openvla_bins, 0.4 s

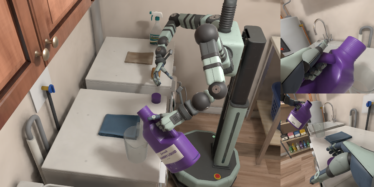R 145 -77 1578, 51 84 -19, -79 38 -48, 79, tips 13 -7 104, 18 84 105, 3 85 105, -11 85 102. L 69 130 1076, -48 41 77, 67 -40 63, 0, tips 56 -80 66, 18 -29 55, 5 -27 49, -10 -26 46. Camera 1068, 0 -77 -64

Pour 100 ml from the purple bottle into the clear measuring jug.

128 128 128 128 128 128 248 128 128 128 128 128 128 128 128 128 128 128 128 130 130 128 128 128 128 0 128 128 128 128 128 128 128 128 128 128 128 128
